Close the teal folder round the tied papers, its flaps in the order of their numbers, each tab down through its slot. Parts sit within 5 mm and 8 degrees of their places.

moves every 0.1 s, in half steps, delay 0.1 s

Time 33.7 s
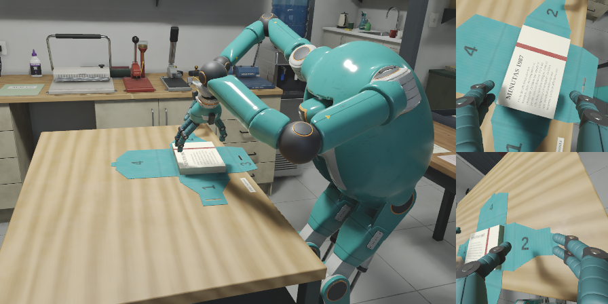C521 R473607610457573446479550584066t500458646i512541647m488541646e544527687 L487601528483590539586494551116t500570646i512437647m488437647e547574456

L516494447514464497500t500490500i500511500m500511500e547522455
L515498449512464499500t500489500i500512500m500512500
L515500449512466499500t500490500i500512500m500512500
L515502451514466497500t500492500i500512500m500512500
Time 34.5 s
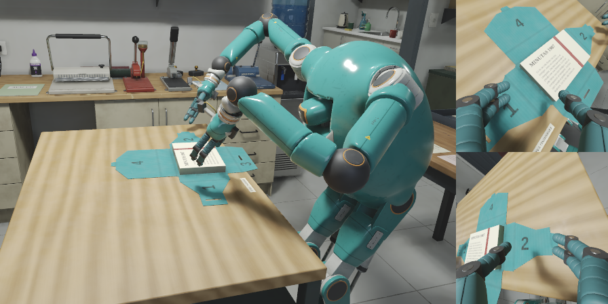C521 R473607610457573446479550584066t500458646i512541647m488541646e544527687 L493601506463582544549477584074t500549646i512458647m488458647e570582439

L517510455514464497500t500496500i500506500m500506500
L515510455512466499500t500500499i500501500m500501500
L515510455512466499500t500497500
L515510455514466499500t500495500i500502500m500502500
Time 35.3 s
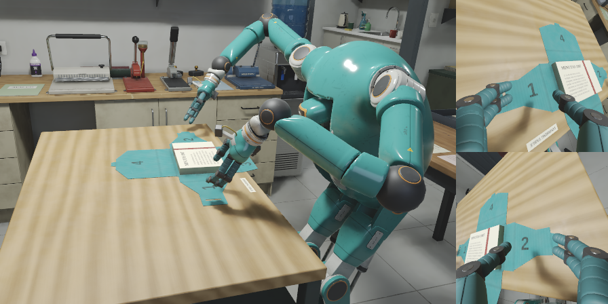C521 R473607610457573446479550584066t500458646i512541647m488541646e544527687 L499605488444575535503459591065t500542645i512460647m488460647e591585431

L515510455512466499500e548514497
L515510457512466499500e544514499
L510508475508478499500
L503504490
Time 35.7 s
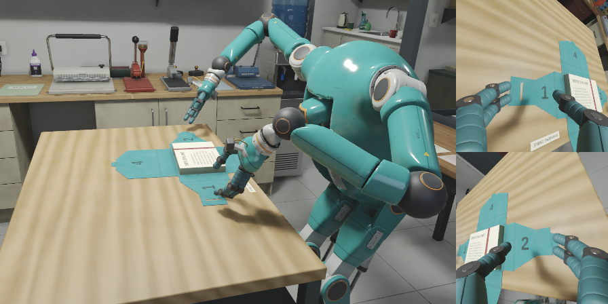C521 R473607610457573446479550584066t500458646i512541647m488541646e544527687 L502607478437573528480450584066t500542645i512459647m488459647e602587429

hold
L500500500500500500500
R500502500 L500502502
R504522496 L500518504
R507544490 L500536506
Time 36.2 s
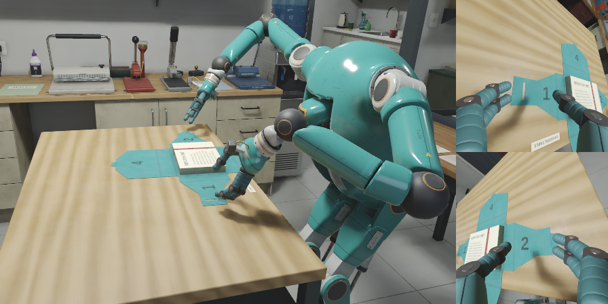C521 R473607610457573446479549584066t500458646i512541647m488541646e543528687 L502608478437573527479450584066t500542645i512459647m488459647e603588430

R507542490 L500536504
R502524494 L498522504
R500510500
hold
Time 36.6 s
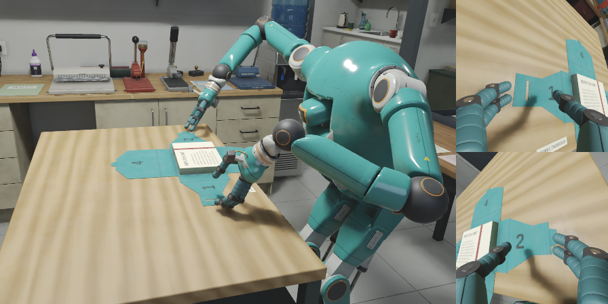C521 R474614608457573446479550584065t500458646i512541647m488540646e540531686 L502614479437573527479450584065t500542645i512459647m488460646e604591431

hold
Lm500498500
R502502498m500503501 L500504502
R503502492 L499502508m500497501
R503502486 L499502514
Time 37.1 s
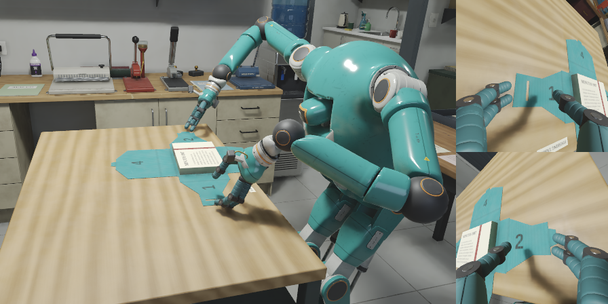C521 R474614608457573447478549584065t500458646i512541647m488540646e540531686 L502614479437573527479450584065t500542645i512459647m488461646e603591431

R505502482m500503501 L497502520m500497501
R505500480 L495502520
R503496484500502500500m500503501 L495496516498500500500m500497500
R503494488504500500500 L497490512496500498500
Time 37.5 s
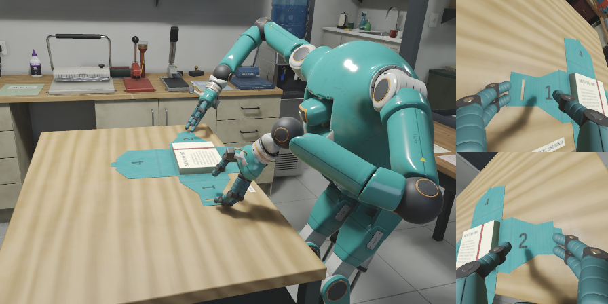C521 R475614605457573447479548585068t500458646i512541647m488544647e539532686 L502613482437573526479451585067t500542645i512459647m488456647e601592432

R503486488510500503500m500497500 L497480512490500497500m500503500
R503476486514500503500m500495500 L497470514484500497500m500505500
R505470482520500505500m500493500 L497462518480502495500m500507500
R506468476524500506500m500491500 L494458524476502492500m500508500
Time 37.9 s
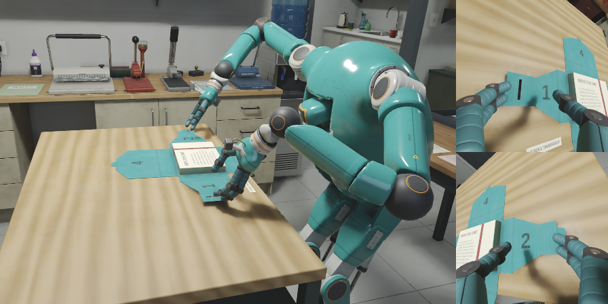C521 R475610603455577455478540589069t500458646i512541647m488548647e538532685 L501609484439577519478460589069t500542645i512459647m488453647e592588431

R508466470528500506500m500490500 L492454532472500492500m500510500
R510464467530500506500m500488499 L491454540470500492500m500511500
R511466461530500508500m500486499e438522464 L489456545468500492500m500513500
R511470459532500508500m500485499 L489458549468500492500m500514500e395454543
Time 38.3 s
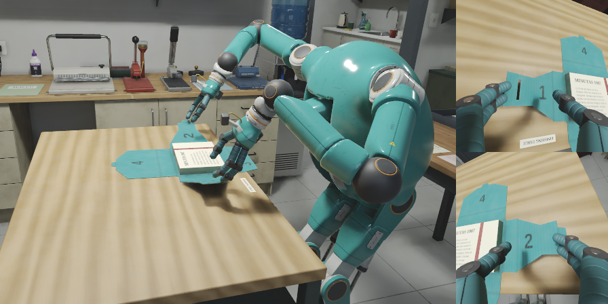C521 R476603598451582472476518596069t500458646i512541647m488548647e528536681 L499599490444583502476482595069t500542645i512459647m488452647e572579436

R513474455530500506500m500484499 L488464553470500492500m500515500e403440546
R513478455528500506500m500484499 L488470553472500492500m500516499e413434548
R515482455520500503500m500483499 L488474553480502495500m500517499e429440547
R513486461512500501500m500483499 L489480547490502497500m500517499e447448539
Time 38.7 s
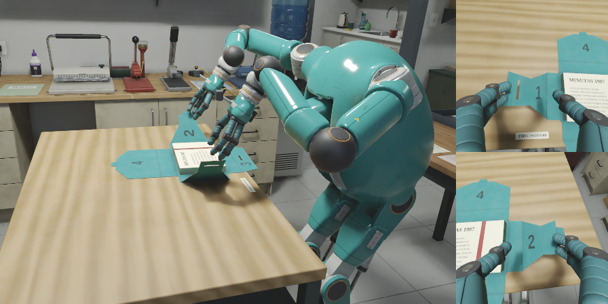C521 R478597590445583491476494597068t500458646i512541647m488545646e513541668 L497590500448583482476505597068t500542645i512459647m488454647e553566446

R507500488500500498500m500483499 L497500516500500500500m500517499e492458497
R499518520490500495500m500483499 L506520476510500501500m500518499e539468456
R491528538478500493500m500483498 L513534453524500504500e579494429
R491530544471498490500m500483498 L513536449532500506500m500518498e597520426
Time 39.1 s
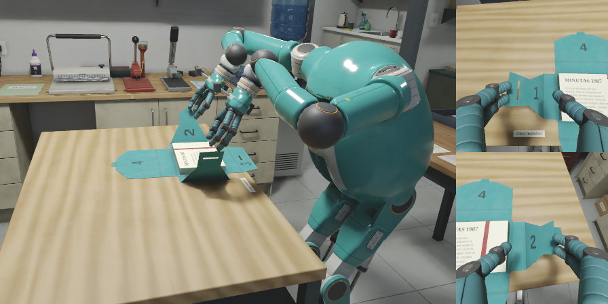C521 R478597591445583491476495597067t500458646i512541647m488544646e516540672 L497590499448583482476505597067t500542645i512459647m488457647e559559440

R491514547472498492500m500482498 L514522447530502506500e596526438
R489496549478500495500m500482498 L513502449522502505500m500518498
R492490536486500497500m500488499 L510496465512500503500
Rm500503501 Lm500497501
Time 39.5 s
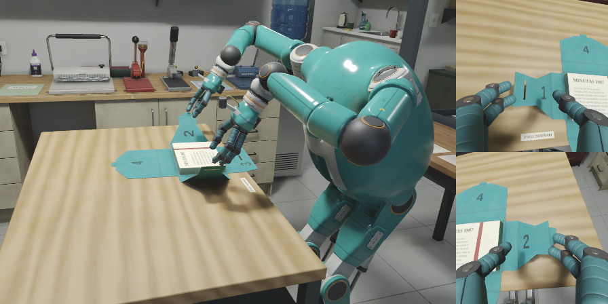C521 R476599599449583478476511596060t500458646i512541647m488530645e529535681 L500594489445583496476489597060t500542645i512459647m488470645e573562431

Rm500512502 Lm500488502
Rm500513502 Lm500487501
Lm500491500
Lm500495500
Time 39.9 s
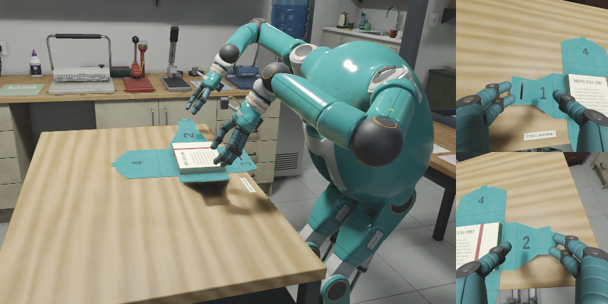C521 R475598601449583476476513596064t500458646i512541647m488536647e532533683 L500593488444583498476487596063t500542645i512459647m488464647e575561430

R496504502506502498500t500508500i500492500m500495500 L505506488502500500500
R488514505518502495500t500505500i500496500m500498500 L510518467506500500500
R480520507528502494500t500507499i500495499m500494499 L513528449506500502500
R477520509532500494500t500502500i500498500m500497500 L516532441506500502500
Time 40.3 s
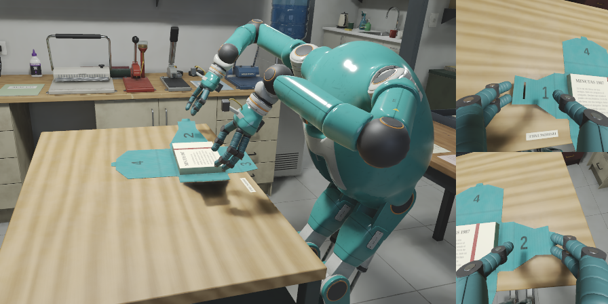C521 R474600602451586484477505597057t500463646i512536647m488537647e526536679 L502596483444583500476484596066t500542645i512459647m488459647e584561427

R477520509532500496500t500505500i500495500m500495500 L516530441506500502500
R477520509530502496500t500505500m500495500 L516526443506500500500
R477520509530502494500i500495500m500495500 L516522441504500500500
R477522509532502494500t500507499i500495499m500495499 L516518439
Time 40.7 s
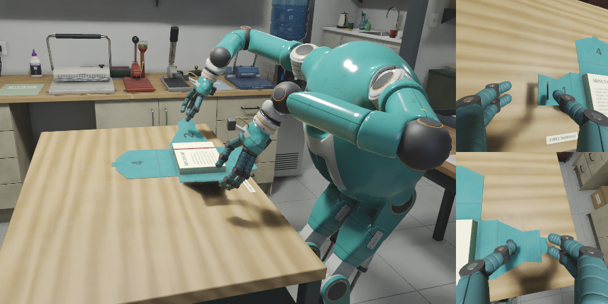C521 R469604604454589504477484596046t500468645i512532647m488532647e516542672 L505602470443582503476480595066t500542645i512459647m488459647e599557423

R481526509520502495500t500515496i500488497m500488497 L511516451502500500500
R489530509494500494500t500502500i500498500m500498500 L502514474
R498528506486500495500t500495501i500502501m500502501 L496514494
R502514496500500500500 L492514501
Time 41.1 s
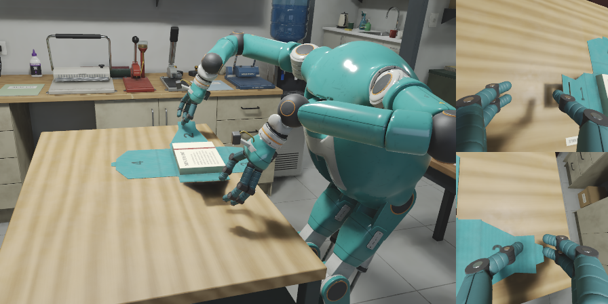C521 R466610607459590511476478595031t500476644i512525645m488525646e514545670 L507605462443582504477479595066t500542645i512459647m488459647e605555422

R503504484516500505500 L492514499
R503500480524500506500 L492512497
R505500484528500506500m500501500 L492512499
R505500486528500508500 L492512501
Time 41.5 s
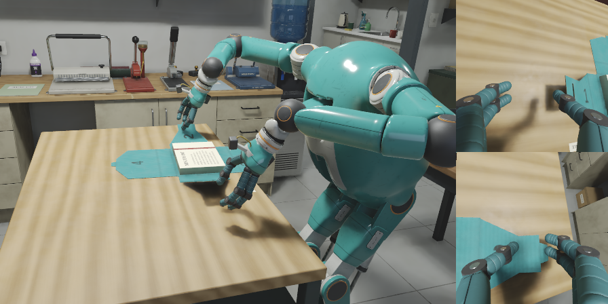C521 R466611604456587521477466591042t500470645i512529646m488529647e507549662 L505608462443582504477479595066t500542645i512459647m488459647e603558422

R503500486524502508500 L492514499
R503500486520502505500 L492514499
R503502486514500503500m500497499 L492512499
R505506484508500501500m500495499 L492512499
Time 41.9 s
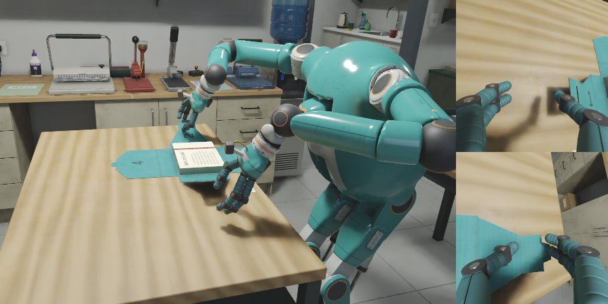C521 R467610602452580536479450584044t500470645i512529646m488533647e502552653 L503611462443582504477479595066t500542645i512459647m488459647e601560423

R505506486504500500500m500497499 L494510500
Rm500499500
hold
L500500500
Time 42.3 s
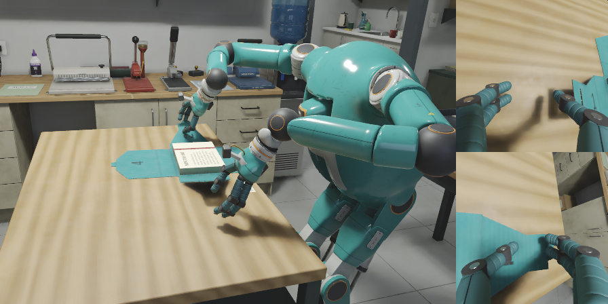C521 R468611599452579538479448583042t500470645i512529646m488529646e500553651 L502612462443582504477479595066t500542645i512459647m488459647e601561423

hold
R499492512494500502500t500492500i500508500m500508500
R502476534478498501500t500488500i500512500m500512500
R507470551462496501500i500511500
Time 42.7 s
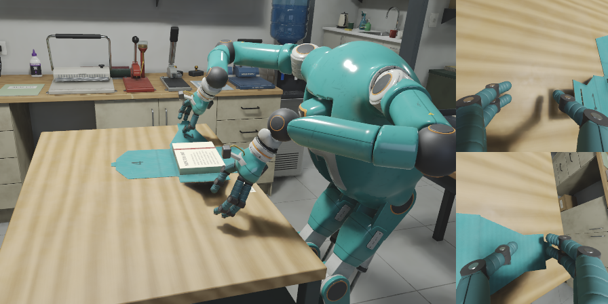C521 R468609602451581532479454586054t500464645i512534647m488535647e504550657 L502612461443582504477479595066t500542645i512459647m488459647e601562423

R508476555452496503500
R511486553450496503500
R511488553448494503500
R506492559452494503500
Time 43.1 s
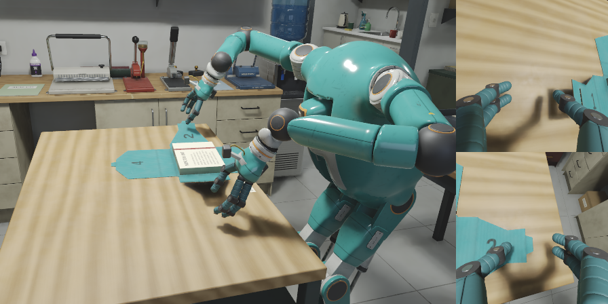C521 R470605613450586499477487597065t500458645i512541646m488541646e528537681 L502612462443582504477479595066t500542645i512459647m488459647e601561423

R497502572460496501500
R480526567466498500500
R462558536470500498500
R461566509476500496500
